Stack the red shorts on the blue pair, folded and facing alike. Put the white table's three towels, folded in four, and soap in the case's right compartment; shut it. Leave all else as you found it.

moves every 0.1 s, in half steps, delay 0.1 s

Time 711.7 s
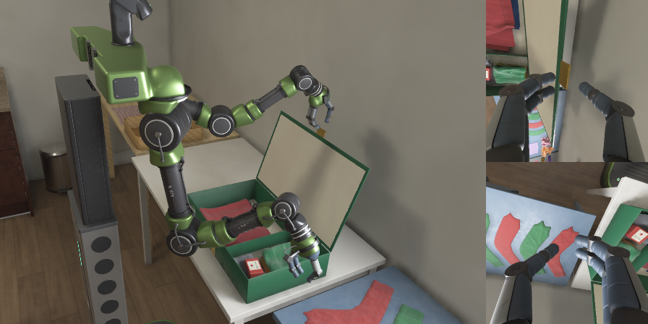C528 R558724497509600504426504568024t500479646i512520647m488520647e465709520 L588662652523597513584474547036t500527645i512474647m488474647e485655629

L506530505
L501530503
L496532500
L494530499
L490528498
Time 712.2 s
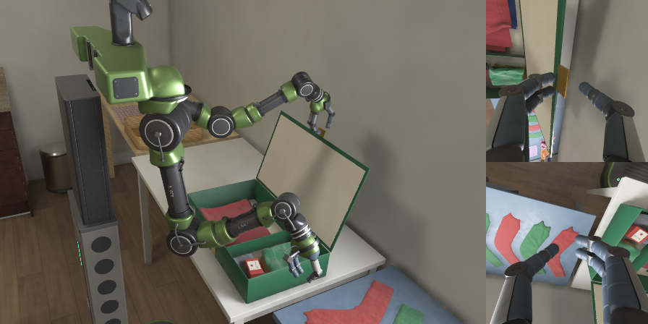C528 R558724497509600504426504568024t500479646i512520647m488520647e464709520 L590669653522597513584474547036t500527645i512474647m488474647e485657629

L488524497
L486522496
L490514498
hold
hold
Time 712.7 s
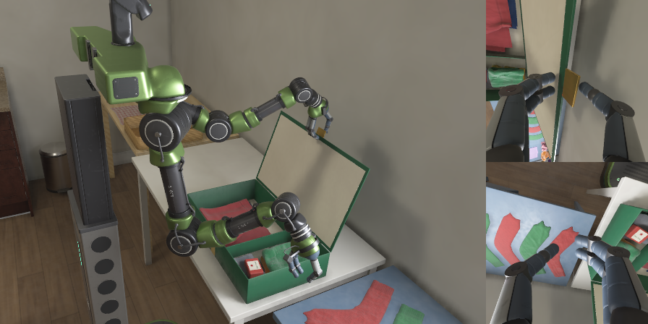C528 R558724497509600504426504568024t500479646i512520647m488520647e464709520 L588674652523597513584474547036t500527645i512474647m488474647e483661629

hold
Lt500496500i500504500m500504500
L495498502t500490500i500505500m500510500
Li500505500m500505500
L491496500t500495500i500505500m500505500
L491494500t500497500i500505500m500504500
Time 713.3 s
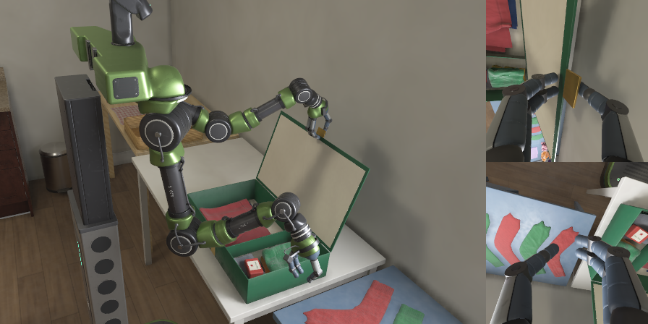C528 R558724497509600504426504568024t500479646i512520647m488520647e465709520 L588674653522597513584474547022t500519645i512479647m488481647e482661629

L490494498t500501500i500502500m500501500
L488492497t500496499i500502499m500503499
L486492496t500499500i500502500m500501500
L485492495t500496499i500503499m500503499
L483492494t500493497i500506498m500506498
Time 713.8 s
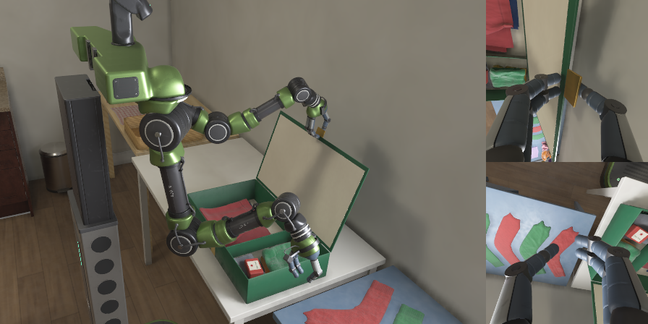C528 R558724498509600504426504568024t500479646i512520647m488520647e465709520 L587673652523597513584474547017t500517645i512483646m488484646e482662628

L483492494t500491497i500507498m500507498
L483492494t500502501i500499501m500499501
L483492494t500506503i500497502m500496502
L483494494t500507503m500495502
L483494494t500505502m500498501
